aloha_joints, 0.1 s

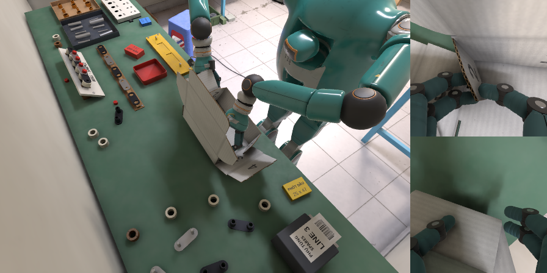R joints 84 69 -78 112 -88 52 43, 468 -129 81, 18 41 -89, -93 -22 -29, 64, tips 0 -40 145, 12 41 142, -12 41 142. L joints 94 39 -93 101 -129 78 10, 545 82 41, 56 16 -81, 15 -98 -9, 2, tips 0 8 130, 12 -16 136, -12 -6 131. Torso joints 478. Base. Camera 842 424 751, -32 -48 -82, -83 56 -1
[1.643, 0.675, -1.619, 1.765, -2.260, 1.362, 0.167, 0.02, 0.000, 0.008, 0.130, 0.012, -0.016, 0.136, -0.012, -0.006, 0.131, 1.461, 1.196, -1.367, 1.949, -1.533, 0.900, 0.757, 0.51, 0.000, -0.040, 0.145, 0.012, 0.041, 0.142, -0.012, 0.041, 0.142, 0.478, 0.000, 0.000, 0.000]

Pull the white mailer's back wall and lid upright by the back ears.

[1.644, 0.658, -1.621, 1.764, -2.256, 1.351, 0.153, 0.00, 0.000, -0.007, 0.116, 0.012, 0.010, 0.120, -0.012, 0.010, 0.121, 1.579, 1.036, -1.388, 1.714, -1.321, 1.230, 0.561, 0.67, 0.000, -0.053, 0.145, 0.012, 0.048, 0.146, -0.012, 0.050, 0.147, 0.477, 0.000, 0.000, 0.000]
